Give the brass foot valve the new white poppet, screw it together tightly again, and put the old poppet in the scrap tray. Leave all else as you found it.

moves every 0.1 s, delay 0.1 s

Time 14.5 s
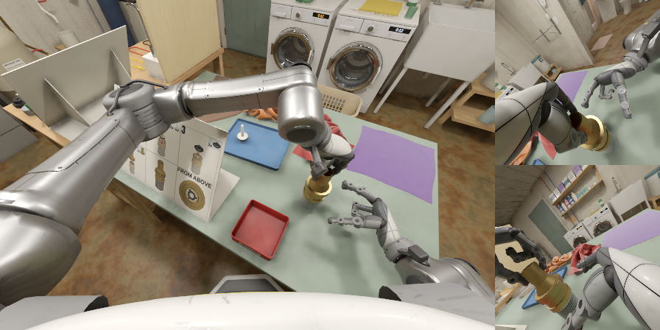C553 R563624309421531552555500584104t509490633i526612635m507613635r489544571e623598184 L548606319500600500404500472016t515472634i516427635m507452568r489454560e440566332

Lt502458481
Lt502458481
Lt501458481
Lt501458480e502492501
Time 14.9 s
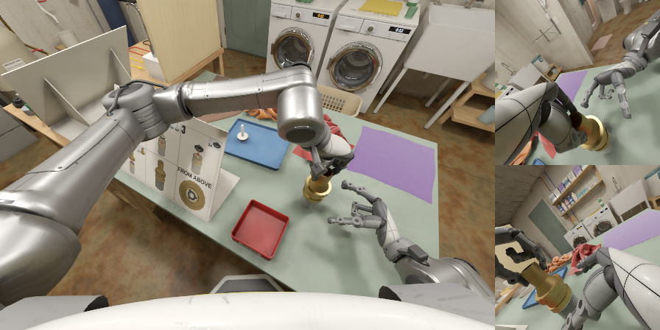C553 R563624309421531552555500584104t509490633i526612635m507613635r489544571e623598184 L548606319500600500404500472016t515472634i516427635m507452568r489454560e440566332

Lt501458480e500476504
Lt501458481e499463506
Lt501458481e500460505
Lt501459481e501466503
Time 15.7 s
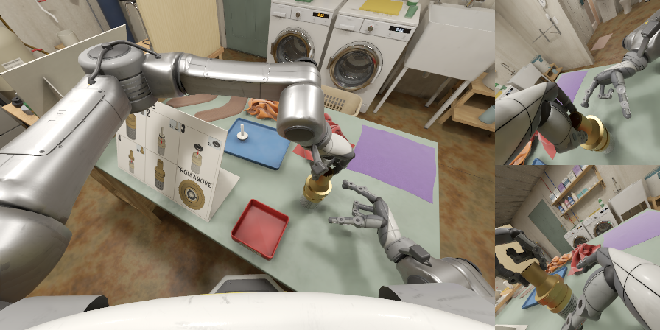C553 R563623309421531552555500584104t509490633i526612635m507613635r489544571e623598183 L548605319500600500404500472016t515471634i516427635m507452568r489454560e440549335

Lt501458481
R498500500t501504501i500498501m500498500 Lt501458481
R491502505t501507501i500495501m500495500 L499499498t501458481
R483505510i500496500m500495500 L499502498t500458481
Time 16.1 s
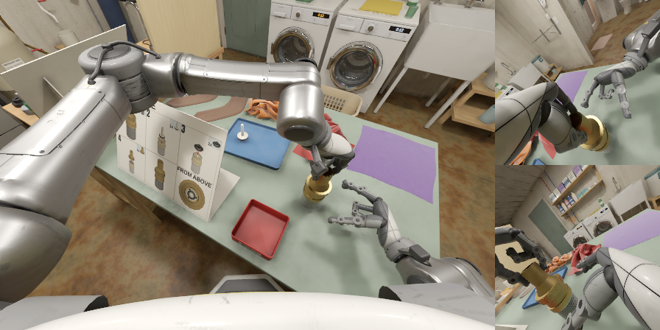C553 R562624309421531552555500584102t509493634i526611635m506611635r489544571e621601184 L548605319500600500404500472016t515471634i516427635m507452568r489454560e440549335

R481506511t501504500i500499499m500495500 L498503499t500458481i508546476
R482506510t501503500i500503498m500495500 L498502499t500458481
R484506509t501503500i500504498m500495500 L499500499t500459481
R485505508t501503500i500509498m500495500 L500499498t500459481
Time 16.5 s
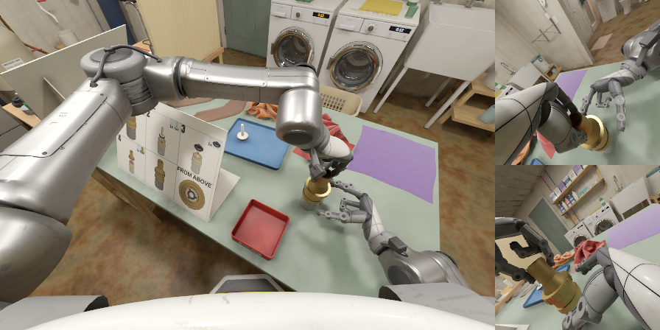C553 R556626314421531552555500584090t510498634i525603637m506605635r489544571e614611186 L548608319501600500404500472016t515471634i518427635m507452568r489454560e440550334

R485504508t501503500m500495500 L499498499t500459481
R486504507499500500500t501503500m500495500 Lt500459481
R492502504t501503500m500495500 Lt500459481
R497500500500500500500t501503500m500495500 Lt500459481
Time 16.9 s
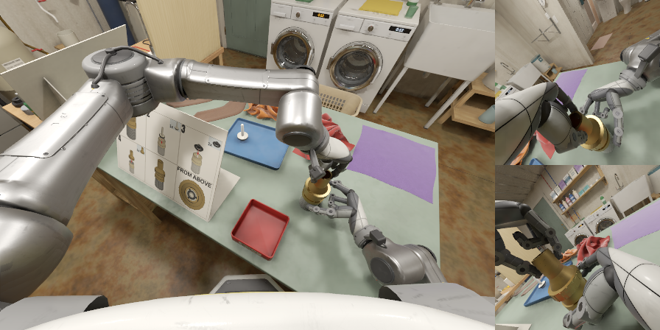C553 R549629318420531552555500584084t511503634i525610636m506598635r489544571e606620190 L548608319501600500404500472016t515471633i518427635m507452568r489454560e440551334

Rt501504500m500495500 Lt500459481
Rm500495500 Lt501459481
Rt501504500m500495500 Lt501459481
Rt501504500m500495500 Lt501459481
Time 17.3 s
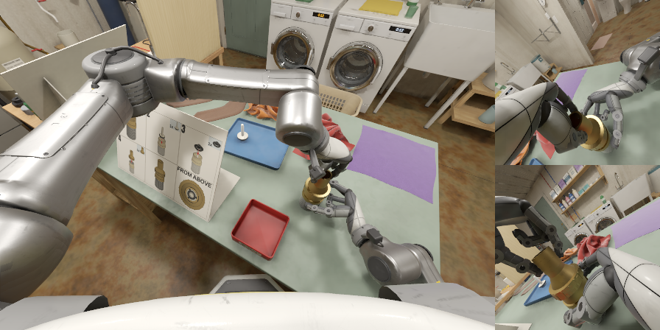C553 R549629318420531552555500584077t511507634i525610636m506592635r489544571e606620190 L548608319501600500404500472016t515471633i518427635m507452568r489454560e440551335

Rm501500500 Lt501459481
Rt501503500 Lt501459481
Rt501503500m500501500 Lt501459481
Rt501504500 Lt501459481
Rt500499500 Lt501459481
Rt501517499i500493502m500491499r500500498 Lt501459481
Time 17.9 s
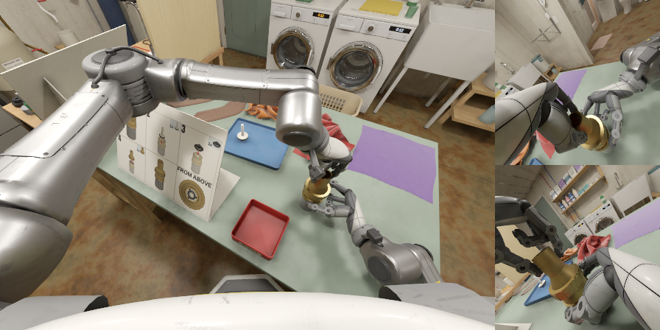C553 R549629318420531552555500584072t512512634i525610636m507591635r489544571e606620190 L548608319501600500404500472016t515471633i518427635m507452568r489454560e440551335

Rt503535493i499483503m500482496r500500497 Lt501459481
Rt504547486i499477503m499476493r500500497 Lt501459481
Rt504544486m499475493r500500497 Lt501459481
Rt504544485i500488499m499470492r500500497 Lt501459482
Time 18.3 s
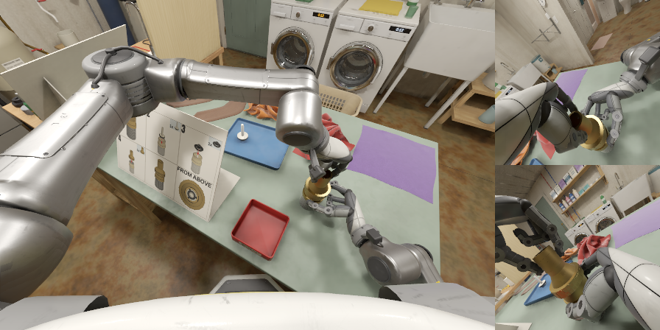C553 R549629318420531552555500584057t513518634i524591639m507592635r489544568e606620190 L548608319501600500404501472016t515471633i518426635m507452568r489454560e440551334

Rt504544485m499468491r500500497 Lt501460482
R499498501t504544485r500501497 L497497498t501460482 B500500499
R497498502t504544485i499492500r500501497 L496497499t501459482 B500500497
R496499502500499500500t504545484r500501497 L494497501500499501500t501460482 B499500494
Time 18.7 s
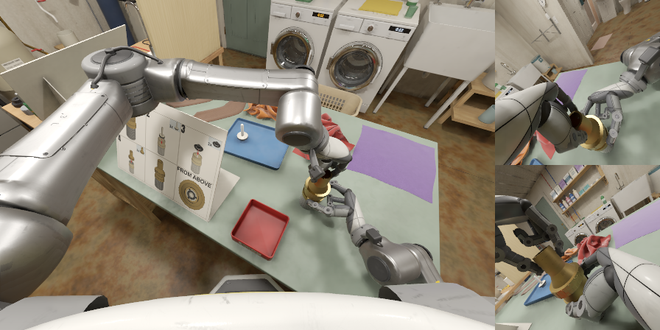C553 R548629318420531552555500584056t513518634i525589638m507592635r489545564e606620190 L548608319501600500404501472016t515471633i518426635m507452568r489454560e439551334

R494499503500498500500t504545484r500501497 L493497501500498501500t501460482 B499500492
R493498504499498501500t504544484 L492497502500497500500t501460482 B499501490
R491498506499498501500t504544484r500501499 L490497503500497500500t501459482 B499501487
R489499507500497500500t504544484 L487497504500497500500t501460482 B499501485
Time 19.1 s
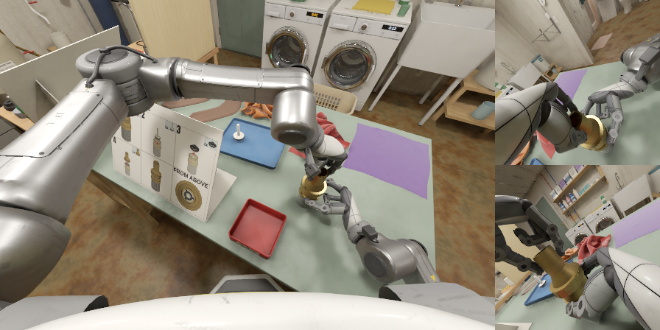C553 R545629320419531549552500585056t513518634i525589638m507592635r489546561e606622194 L545608321501600500405501469016t515471633i518426635m507452568r489454560e436550334

R488498507500496500500t504544485 L486497505500497500500t501460482 B499500484
R488498507499496500500t504544485 L486497505500497500500t501460482 B498500482
R487498508500496500500t504544485 L485497505500496501500t501460482 B498501480
R486499508500496500500t504544485 L484497505500495501500t501460482 B498501479
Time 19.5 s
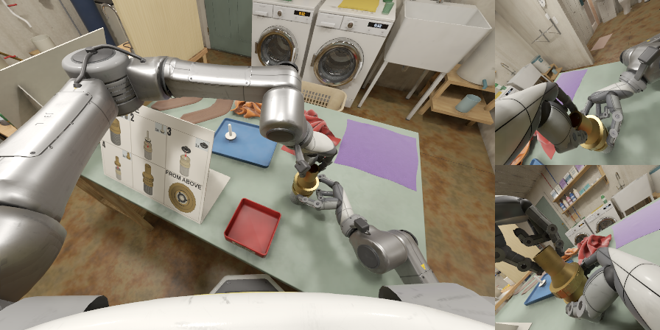C553 R540629323416531545547500588056t513518634i525589638m507592635r489546561e608625201 L539608324500600500407500464016t515471633i518426635m507452568r489454560e431550334

R484499508499496501500t504545485 L482497506500495500500t501460482 B498501478
R483498509499496501500t504544485 L482497506500496500500t501460482 B498501477
R483498508500495500500t504544485 L481497506500495500500t501460482 B498501477
R483498508500495500500t504544485 L481497505500495501500t501460482 B498501477
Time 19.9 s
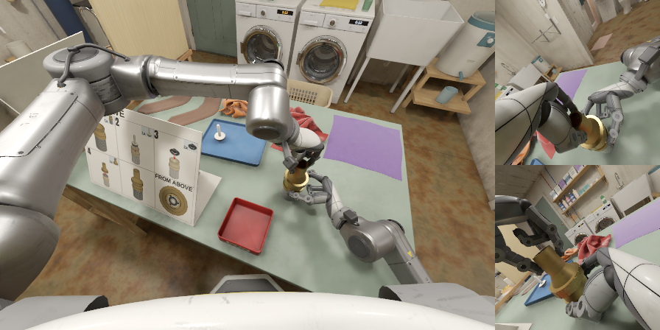C553 R533629327413531539541500591056t513518634i525589638m507592635r489546561e608628209 L532608328501600500410501457016t515471633i518426635m507452568r489454560e424549333

R483498508499495500500t504544485 L481497505500495501500t501460482 B498501476
R482498508499496500500t504544485 L481497505500495500500t501460482 B497501476
R482499507500496500500t504545485 L481497505500495500500t501460482 B497501477
R483498506500495500500t504544485 L481497503499496501500t501459482 B498501478
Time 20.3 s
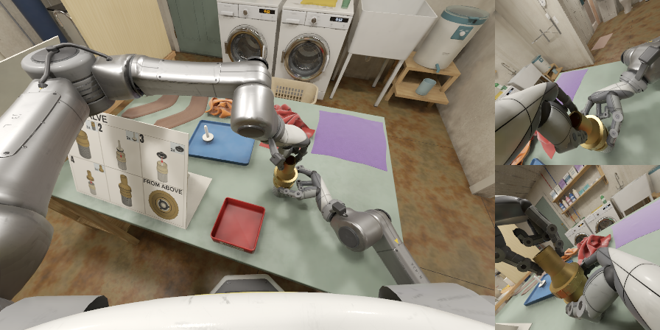C553 R525629330411531533535500594056t513518634i525589638m507592635r489546561e607631217 L525608331501600501413501451016t515471633i518426635m507452568r489454560e417549332

R484498506499495500500t503544485 L482497503499496501500t501459482 B498501478
R485499506499496500500t503544485 L483497504500496500500t501460482 B498501479
R485498505500497500500t503545485 L485497502500496500500t501460482 B499500481
R486498504500497500500t503544485 L485497501500496500500t501460482 B499500483
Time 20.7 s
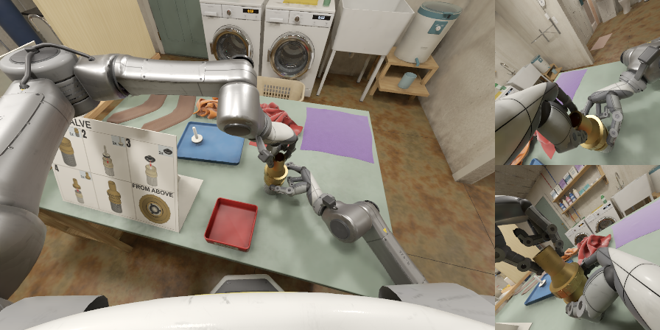C553 R520629332409531528529500596056t513518634i525589638m507592635r489546561e607632224 L519608333501600500416501447015t515470633i518426635m507452568r489454560e411548330

R488499504500497500500t503544485 L487497501500497500500t501460482 B498501485
R490499503499497500500t503544484 L489497501500497501500t501460482 B498501486
R491498502499498500500t503544485 L490497500t501460482 B499500488
R493498502500498500500t503544485 L492497500500498500500t501460482 B500500491
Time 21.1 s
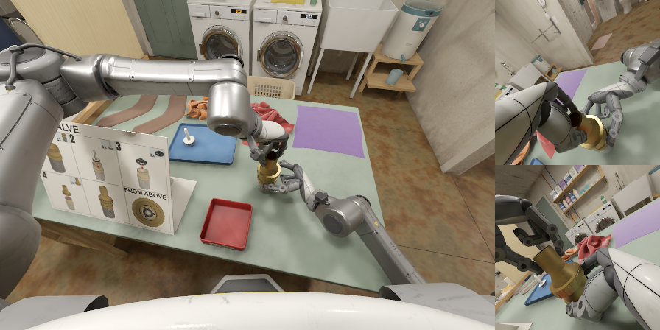C553 R514629333408531523525500597056t513518634i525589638m507592635r489546561e606633230 L514608334500600500418500443015t515470633i518426635m507452568r489454560e407548329

R495499502t503544485 L494497500t501460482 B500500493
R496499501t503544485 L495497499500499500500t501460482 B499500495
R498498500499500500500t503544485 Lt501460482
Rt503544485 Lt501460482
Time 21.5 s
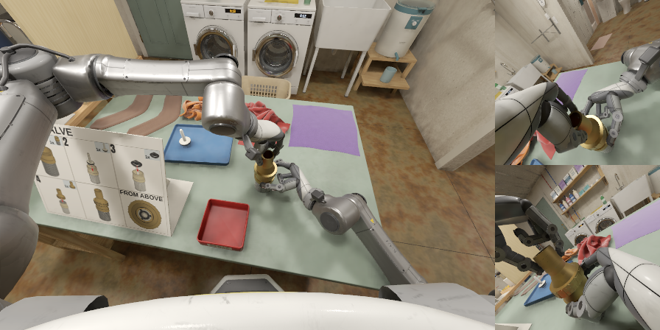C553 R513629334407531522523500597056t513518634i525589638m507592635r489546561e605634231 L512608335501600500419501441015t515470633i518426635m507452568r489454560e405547328

Rt503544485 Lt501460482
Rt503544485 Lt501460482
Rt503544485 Lt502460482
Rt503544485 Lt502460482
Rt503544485 Lt502460482
Rt503544485 Lt502460482
Rt503544485 Lt502460482
Rt503544485 Lt502460482
R499499499500500500500t503544485 L499496499t502460482
Rt503544485 L499496499500499500500t502460482
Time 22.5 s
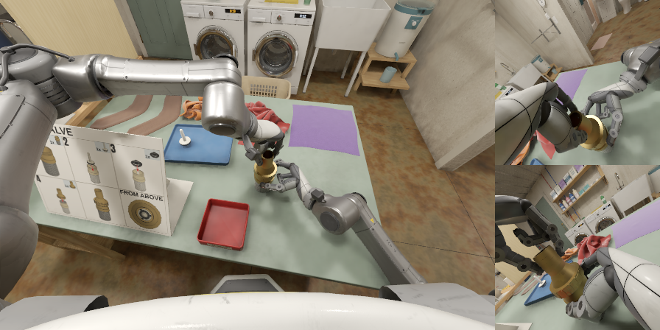C553 R513629334407531522523500597056t513518634i525589638m507592635r489546561e605634231 L512608335500600500419501441015t515470633i518426635m507452568r489454560e405547328

R500499499t503544485 L500496498500497500500t502460482
Rt503544485 L500496498500494500500t502460482
Rt503544485 L500496498500491500500t502460482
Rt502544485 L499496498501486500500t502460482
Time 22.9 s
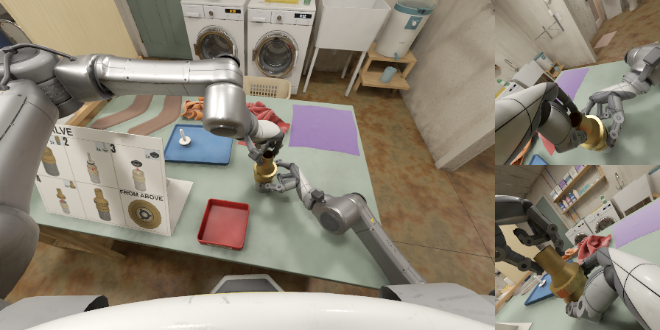C553 R513629334407531522523500597056t513518634i525590638m507592635r489546561e606634231 L512608335500600500424500435015t515470633i518426635m507452568r489454560e406547328

Rt502544485 L499496498501481500500t502460482
Rt502544485 L500496498500467500500t502460482
Rt502544485 L501497498500451501500t502460482
Rt502544485 L501496498500442501500t502460482
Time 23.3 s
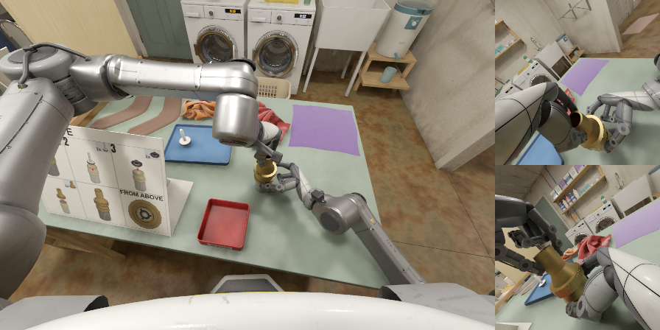C553 R513629334407531522523500597056t513518634i525590638m507592635r489546561e606634231 L512608335501600500454500411015t515470633i518426635m507452568r489454560e412548330

Rt502544485 L501496497500440501500t502460482e566488511
Rt502544485 L501497498501440502500t502460482e569462505
Rt502544485 L500497498501441502500t502460482e568449498
Rt502544485 L500496498500440502500t502460482e560452492
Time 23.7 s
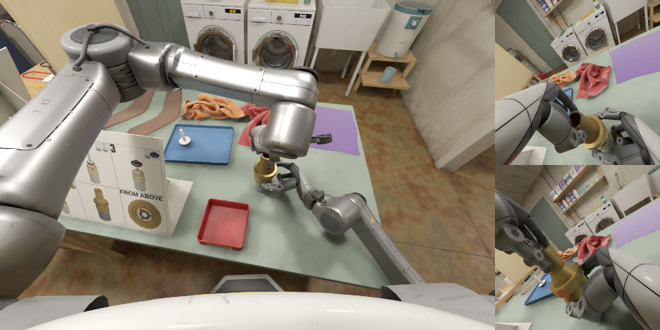C553 R513629334407531522523500597056t513518634i525589638m507592635r489546561e605634231 L512608335501600500538500408015t515470633i518426635m507452568r489454560e438542334

Rt502544485 L499496499499439502500t502460482e554456487
Rt502544485 L499496499499440501500t502460482e544461485
Rt502544485 L499496500500440500500t502460482e530478489
Rt502544485 L499496500500440500500t502460482e513504498
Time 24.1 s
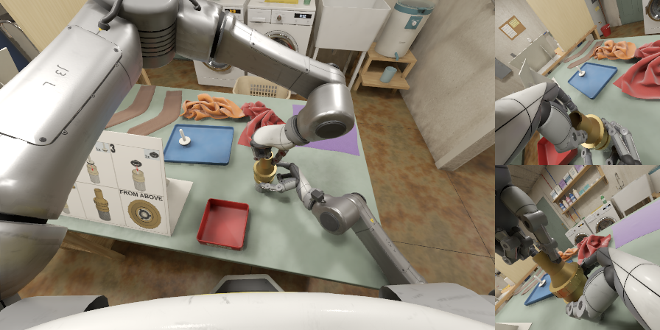C553 R512629334407531522523500597056t513518634i525589638m507592635r489546561e605634231 L512608335499600500596501472015t515470633i518426635m507452568r489454560e460523330

Rt502544485 L499496500500440500500t502460482e497520505
Rt502544485 L498496500499441499500t502460482e486526509
Rt502544485 L498496499500442499500t502460482e477523509
Rt502544485 L498496499500442499500t502460482e469518508
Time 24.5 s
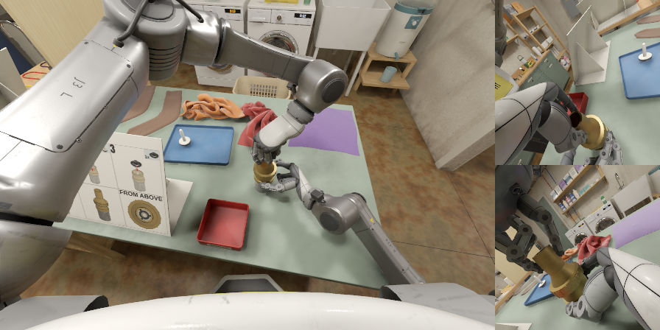C553 R512629334407531522523500597056t513518634i525589638m507592635r489546561e605634231 L512608335499600500582501558016t515471633i518426635m507452568r489454560e460529331

Rt502544485 L498496499500441499500t502460482e461515507
Rt501544485 L498496499500441499500t502460482e453515506
Rt501544485 L497496498500441499500t502460482
Rt501544484 L497496498500440498500t503460482
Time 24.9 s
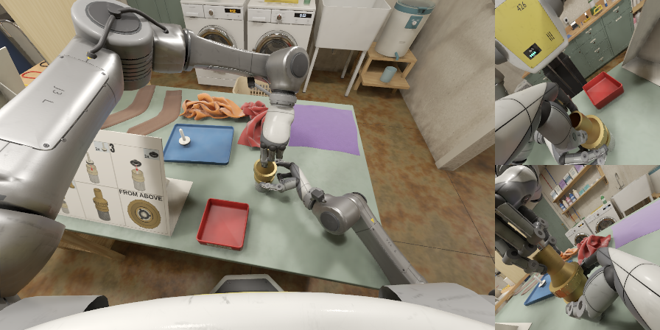C553 R512629334407531522523500597056t513518634i525590638m507592635r489546561e605634231 L512608335499600500508500600016t515471633i518426635m507452568r489454560e445535334

Rt501544484 L498496498500440498500t503460482i507546476
Rt501544485 L498496498500441498500t503460482
Rt501544485 L498496497500442498500t502460482
Rt501544485 L498496497500458498500t502460482
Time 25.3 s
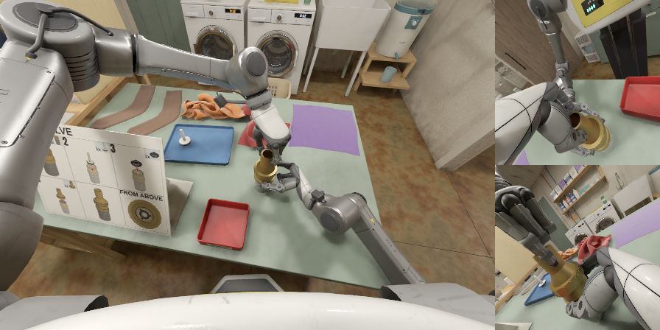C553 R513629334407531522523500597056t513518634i525590638m507592635r489546561e606634231 L512608335499600499420500560016t515471633i516426635m507452568r489454560e417533331

Rt501544485 L498496497501482498500t503460482
Rt501544485 Lt503460482
Rt501544485 Lt503460482
Rt501544485 L500499498t502464485i508543479
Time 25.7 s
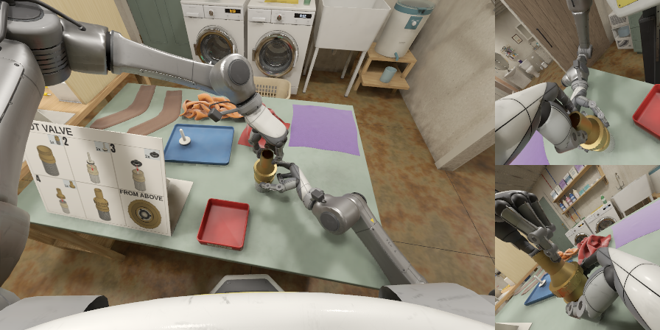C553 R513629334407531522523500597056t513518634i525590638m507592635r489546561e605634231 L512608335500600500412501547016t515471633i516426635m507452568r489454560e413531329

Rt501544485 Lt500482495i503521494
Rt501544485 L499498498500502500500t500499500i500499500
Rt501544485i500492499 L499499499500519500500t500499500
Rt501544485 L499499499500541500500t500499499i500499500
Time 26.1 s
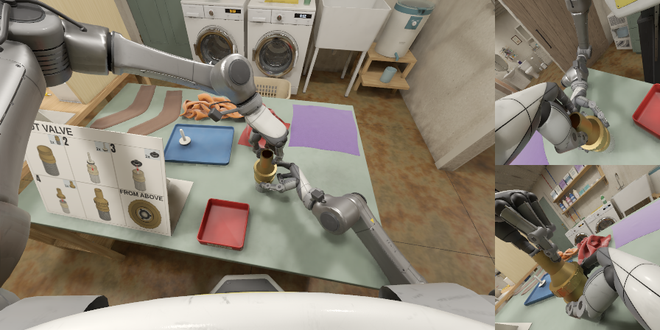C553 R513629334408531522523500597056t513519634i525590638m507592635r489546561e606634231 L512608335501600500418501557019t515473634i516425635m507452568r489454560e415533330

Rt500543485i500491500 L500500499500554500500t500500499i500499500
Rt500543485 L501500499500558500500t500501500i500499500
Rt500544485i500492500 L501499498500558501500t499505500i500495500m500500502r500501502
Rt500544485 L501499498501558501500t499507500i500494500m500501506r500501505
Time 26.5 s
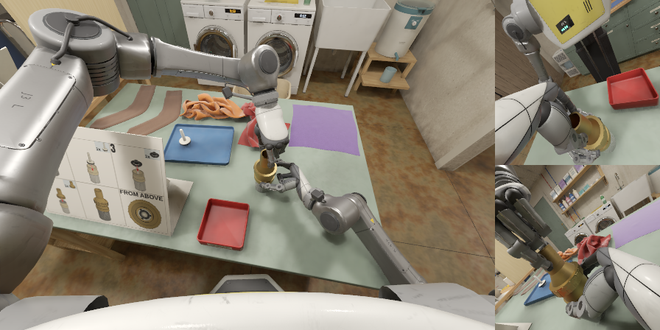C553 R513629334408531522523500597056t513518634i525590638m507592635r489546561e605634231 L512608335502600499475501597021t514475634i516423635m507452568r489454560e428538333

Rt500544485 L500499498501558501500i500496500m500500506r500501506e557492499
Rt500543485 L500499498501558502500t500502500i501500500m500500507r500501506
Rt500544485 L500499498501559502500t500499501i500501500m500500506r500501505
Rt500544485 L500500498501558501500i500501500m500501505r500501504e539475490
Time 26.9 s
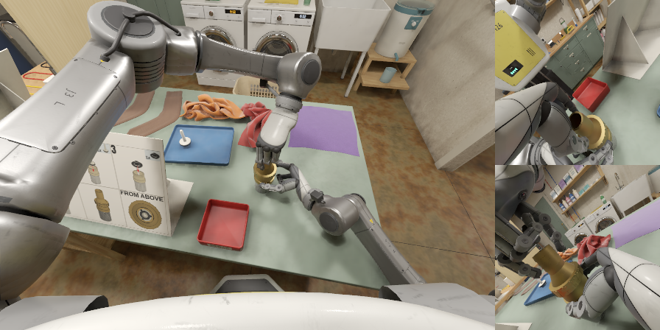C553 R512630334407531522523500597056t513518634i525590638m507592635r489546561e605634231 L512608335501600499557500582029t514481634i516419635m507452576r489456568e450536333

Rt500543485 L499499498501558501500m500500502e533467488
Rt500544485 L498499498501558501500m500500501
Rt500543485 L498499499501558501500r500500501
Rt500543485 L498499499501558501500
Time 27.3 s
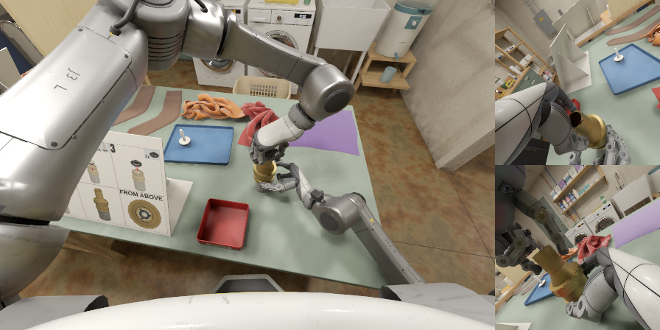C553 R512629334407531522523500597056t513518634i525590638m507592635r489546561e605634231 L512608335500600499599500511027t514479634i516419635m507453580r489456571e462524330

Rt500543485 L499498499501558501500e499471492
Rt500544485 L499498499501558500500
Rt500544485 L498498498501558500500e479480498
Rt500543485 L498499498501557500500
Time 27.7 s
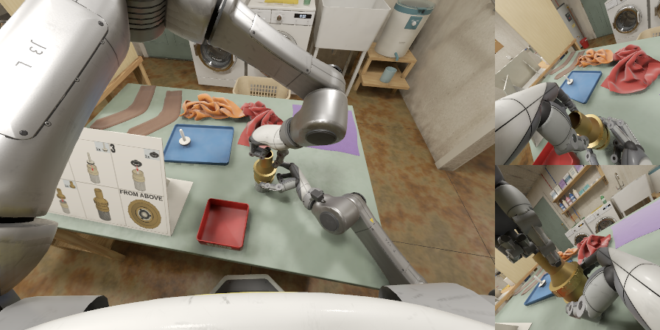C553 R512629334407531522523500597056t513518634i525590638m507592635r489546561e605634232 L512608335499600500573500431027t514479634i516419635m507453580r489456571e461513327

Rt500543485 L498499499501557500500
Rt500544485 L498499499500558499500
Rt500544485 L498499499500558499500
Rt500543485 L498499499500557499500
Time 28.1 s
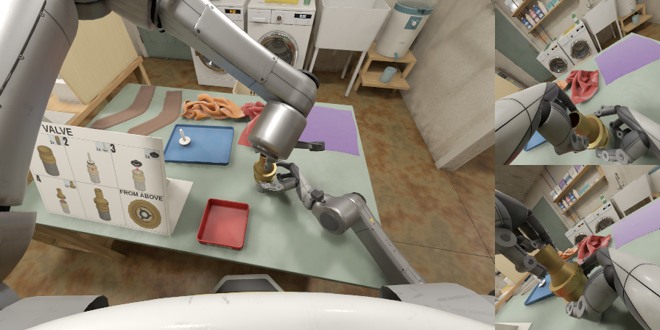C553 R512629334407531522523500597056t513518634i525590638m507592635r489546561e605634232 L512608335499600500485500401027t514479634i516419635m507453580r489456571e441505326

Rt500543485 L498499498500557499500e449494494
Rt500543485 L498499498500557499500
Rt500544485 L498498499500541499500
Rt499543485 L499498500500518498500
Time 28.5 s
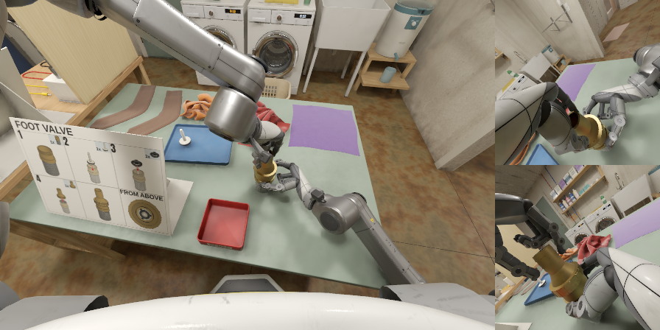C553 R513629334408531522523500597056t513518634i525590638m507592635r489546561e606634231 L512608335499600501421500438027t514479634i516419635m507453580r489456571e427501323

Rt499544485
Rt499543485
Rt499544485 L499499499
Rt499544485
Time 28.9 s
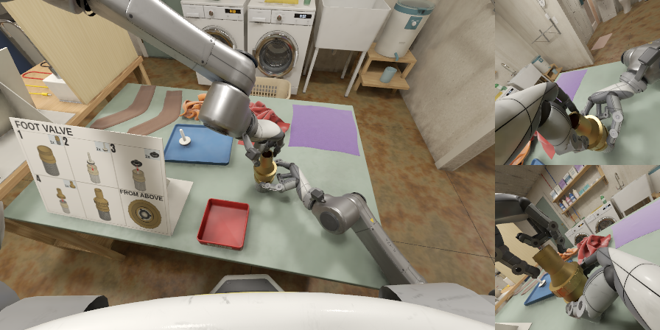C553 R513629334407531522523500597056t513518634i525590638m507592635r489546561e605634231 L512608335500600501419501441027t514479634i516419635m507453580r489456571e425501323

Rt499544485 Lt501497500i500503500
Rt499543485 L500501500t501494500i500505500
Rt499543485 L500501501i500505500
Rt499543485 L500501500500499500500t501495500i500505500
Rt499544485 Lt500500499i500505500
